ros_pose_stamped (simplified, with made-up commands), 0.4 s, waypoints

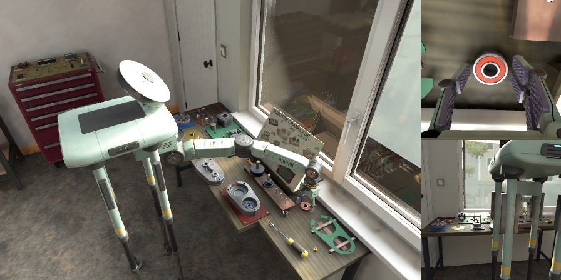R 757 -443 16, 0 0 -100, -4 100 0, 63. Base. Camera -80 -1151 1209, 33 73 -60, 90 -44 -4
pose: {position: {x: 0.7568, y: -0.4428, z: 0.0158}, orientation: {x: 0.022, y: -1.000, z: -0.002, w: 0.001}}
gripper: {position: 0.0634}
base: {forward: 0.0000, left: 0.0000, turn_left: 0.000}

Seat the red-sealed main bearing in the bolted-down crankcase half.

pose: {position: {x: 0.7569, y: -0.4431, z: 0.0158}, orientation: {x: 0.026, y: -1.000, z: 0.003, w: 0.000}}
gripper: {position: 0.0234}
base: {forward: 0.0000, left: 0.0001, turn_left: 0.000}
